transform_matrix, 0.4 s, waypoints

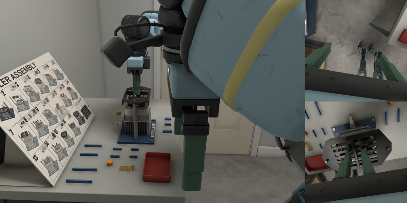R 512 -253 163, 1 0 -100, -4 -100 0, 22. L 411 287 282, 0 0 -100, 0 -100 0, 110. Base. Camera 452 575 471, 1 -92 -39, -100 -1 0
right matrix: 0.999 -0.038 0.006 0.512 -0.038 -0.999 0.001 -0.253 0.006 -0.001 -1.000 0.163; gripper: 0.022
left matrix: 1.000 0.000 0.001 0.411 0.000 -1.000 -0.001 0.287 0.001 0.001 -1.000 0.282; gripper: 0.110
base: 0.000 0.000 0.000

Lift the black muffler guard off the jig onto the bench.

right matrix: 0.999 -0.038 0.006 0.512 -0.038 -0.999 0.001 -0.253 0.006 -0.002 -1.000 0.163; gripper: 0.000
left matrix: 1.000 0.000 0.000 0.411 0.000 -1.000 0.000 0.287 0.000 0.000 -1.000 0.282
